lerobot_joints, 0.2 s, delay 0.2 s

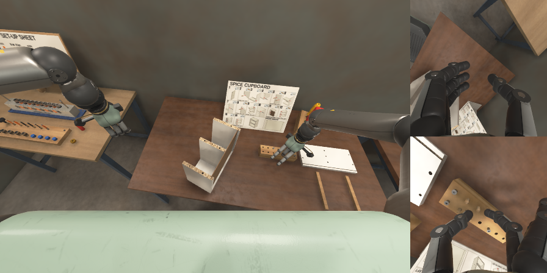R joints 77 51 -125 69 -44 6 -11, 511 -468 79, 0 -1 -100, -57 82 -1, 20, tips 0 -20 145, 23 103 129, 0 18 147, -23 101 131. L joints 119 62 -125 121 -71 -8 -8, 497 350 357, 24 8 -97, 87 43 25, 34, tips 0 26 145, 23 -25 147, 0 -25 147, -23 -25 146. Torso joints 921. Base. Head 0 57. Camera 125 0 854, 54 0 -84, 0 -100 0
{"right_j1.pos": 77.2, "right_j2.pos": 50.6, "right_j3.pos": -125.3, "right_j4.pos": 69.0, "right_j5.pos": -44.4, "right_j6.pos": 6.4, "right_j7.pos": -11.1, "right_grip.pos": 16, "right_thumb_x.pos": 0.0, "right_thumb_y.pos": -19.9, "right_thumb_z.pos": 144.5, "right_index_x.pos": 23.0, "right_index_y.pos": 102.9, "right_index_z.pos": 128.7, "right_middle_x.pos": 0.0, "right_middle_y.pos": 18.1, "right_middle_z.pos": 146.9, "right_ring_x.pos": -23.0, "right_ring_y.pos": 100.9, "right_ring_z.pos": 130.8, "left_j1.pos": 118.6, "left_j2.pos": 62.5, "left_j3.pos": -125.2, "left_j4.pos": 120.9, "left_j5.pos": -71.3, "left_j6.pos": -7.9, "left_j7.pos": -8.5, "left_grip.pos": 27, "left_thumb_x.pos": 0.0, "left_thumb_y.pos": 26.5, "left_thumb_z.pos": 144.6, "left_index_x.pos": 23.0, "left_index_y.pos": -24.9, "left_index_z.pos": 146.5, "left_middle_x.pos": 0.0, "left_middle_y.pos": -25.1, "left_middle_z.pos": 146.5, "left_ring_x.pos": -23.0, "left_ring_y.pos": -24.8, "left_ring_z.pos": 146.2, "t1.pos": 921.3, "forward.pos": 0.0, "left.pos": 0.0, "turn_left.pos": 0.0, "pan.pos": 0.0, "tilt.pos": 57.3}

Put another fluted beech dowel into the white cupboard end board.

{"right_j1.pos": 74.9, "right_j2.pos": 49.1, "right_j3.pos": -125.0, "right_j4.pos": 66.3, "right_j5.pos": -42.8, "right_j6.pos": 7.1, "right_j7.pos": -11.3, "right_grip.pos": 17, "right_thumb_x.pos": 0.0, "right_thumb_y.pos": -20.7, "right_thumb_z.pos": 144.6, "right_index_x.pos": 23.0, "right_index_y.pos": 102.9, "right_index_z.pos": 129.0, "right_middle_x.pos": 0.0, "right_middle_y.pos": 18.1, "right_middle_z.pos": 146.8, "right_ring_x.pos": -23.0, "right_ring_y.pos": 103.4, "right_ring_z.pos": 128.4, "left_j1.pos": 118.6, "left_j2.pos": 62.5, "left_j3.pos": -125.2, "left_j4.pos": 120.9, "left_j5.pos": -71.3, "left_j6.pos": -7.9, "left_j7.pos": -8.4, "left_grip.pos": 27, "left_thumb_x.pos": 0.0, "left_thumb_y.pos": 26.6, "left_thumb_z.pos": 144.6, "left_index_x.pos": 23.0, "left_index_y.pos": -25.0, "left_index_z.pos": 146.5, "left_middle_x.pos": 0.0, "left_middle_y.pos": -24.5, "left_middle_z.pos": 146.8, "left_ring_x.pos": -23.0, "left_ring_y.pos": -24.9, "left_ring_z.pos": 146.1, "t1.pos": 921.2, "forward.pos": 0.1, "left.pos": 0.0, "turn_left.pos": 0.0, "pan.pos": 0.1, "tilt.pos": 57.3}
